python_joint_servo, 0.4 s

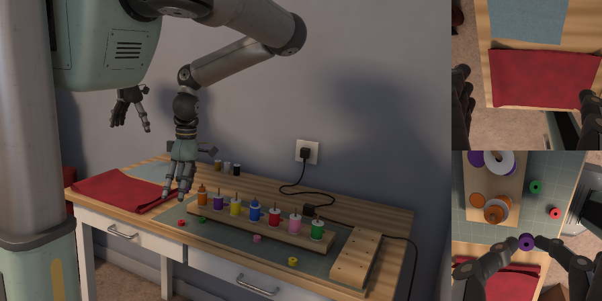R joints 80 11 -116 109 -67 -16 -9, 352 -26 101, -3 -1 -100, -96 -26 3, 17, tips 0 -19 145, 23 92 138, 0 16 146, -23 93 137. L joints 102 55 -120 108 -68 0 -128, 480 320 213, 0 0 -100, 0 -100 0, 126, tips 0 76 145, 23 -74 147, 0 -74 147, -23 -74 147. Torso joints 824. Base. Camera -423 -632 501, 82 50 -28, 53 -85 3
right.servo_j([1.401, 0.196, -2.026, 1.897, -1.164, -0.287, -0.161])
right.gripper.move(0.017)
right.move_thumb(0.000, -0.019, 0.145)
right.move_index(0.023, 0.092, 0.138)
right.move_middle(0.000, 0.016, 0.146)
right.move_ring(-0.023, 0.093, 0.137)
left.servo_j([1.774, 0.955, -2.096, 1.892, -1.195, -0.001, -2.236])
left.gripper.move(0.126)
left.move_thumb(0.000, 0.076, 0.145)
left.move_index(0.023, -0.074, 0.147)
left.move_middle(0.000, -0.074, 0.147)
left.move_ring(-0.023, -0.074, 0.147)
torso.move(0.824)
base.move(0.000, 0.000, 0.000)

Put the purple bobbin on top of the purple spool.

right.servo_j([1.477, 0.401, -2.003, 1.988, -1.178, -0.233, -0.068])
right.gripper.move(0.002)
right.move_thumb(0.000, -0.015, 0.143)
right.move_index(0.023, 0.090, 0.139)
right.move_middle(0.000, 0.012, 0.145)
right.move_ring(-0.023, 0.095, 0.135)
left.servo_j([1.773, 0.956, -2.097, 1.891, -1.194, -0.001, -2.237])
